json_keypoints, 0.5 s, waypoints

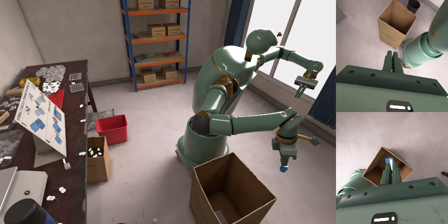R 506 -394 857, 25 9 -96, 35 -94 1, 5. L 477 226 862, -11 -69 -71, -99 15 1, 4. Base. Camera 418 -1051 1450, -49 64 -59, 79 61 0
{"right": {"points": [476.5, -404.7, 973.0, 502.0, -382.5, 857.1, 510.8, -406.2, 857.3]}, "left": {"points": [489.4, 308.7, 947.6, 464.9, 227.4, 862.0, 488.5, 224.0, 861.9]}, "base": [0.0, 0.0, 0.000]}

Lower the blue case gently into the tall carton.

{"right": {"points": [396.5, -352.6, 819.8, 410.7, -339.9, 700.9, 412.2, -359.9, 700.6]}, "left": {"points": [489.3, 308.8, 947.7, 463.3, 227.7, 862.1, 489.9, 223.7, 861.9]}, "base": [-0.1, -0.2, 0.000]}
